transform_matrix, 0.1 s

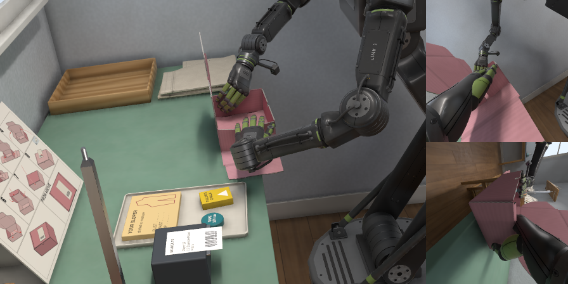R 457 -124 808, 68 8 -73, -11 99 0, 3, tips 13 39 122, 16 57 123, 3 57 124, -12 57 121, -28 57 109. L 376 147 785, -9 -54 -84, 7 84 -54, 29, tips 55 -104 74, 26 -143 98, 4 -153 102, -17 -145 98, -40 -123 86. Base. Camera 416 1632 1598, 5 -89 -46, -99 1 -14
right matrix: -0.724 -0.112 0.680 0.457 -0.081 0.994 0.077 -0.124 -0.685 0.001 -0.729 0.808; gripper: 0.003; thumb: 0.013 0.039 0.122; index: 0.016 0.057 0.123; middle: 0.003 0.057 0.124; ring: -0.012 0.057 0.121; little: -0.028 0.057 0.109
left matrix: -0.993 0.071 -0.091 0.376 0.108 0.838 -0.535 0.147 0.038 -0.541 -0.840 0.785; gripper: 0.029; thumb: 0.055 -0.104 0.074; index: 0.026 -0.143 0.098; middle: 0.004 -0.153 0.102; ring: -0.017 -0.145 0.098; little: -0.040 -0.123 0.086
base: 0.000 0.000 0.000

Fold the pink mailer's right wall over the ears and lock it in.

right matrix: -0.705 -0.125 0.699 0.455 -0.090 0.992 0.086 -0.125 -0.704 -0.002 -0.710 0.794; gripper: 0.000; thumb: 0.020 0.073 0.103; index: 0.020 0.042 0.117; middle: 0.004 0.046 0.119; ring: -0.011 0.052 0.120; little: -0.027 0.055 0.109
left matrix: -0.993 0.073 -0.092 0.375 0.111 0.844 -0.525 0.147 0.039 -0.531 -0.846 0.781; gripper: 0.027; index: 0.028 -0.141 0.099; little: -0.040 -0.122 0.086
